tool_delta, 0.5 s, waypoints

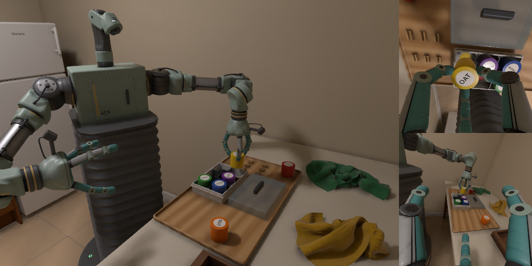R -252 318 599, 78 7 63, 59 27 -76, 142, tips 0 -82 147, 71 41 147, -71 41 147. L 147 455 907, 1 100 0, 1 0 -100, 48, tips 0 31 146, 28 -16 146, -27 -16 146. Base. Camera 1384, 0 37 93, 100 1 0

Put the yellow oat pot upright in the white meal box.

R500499500 L498500538500500499485t500489497i487508495m514508495 B500500500
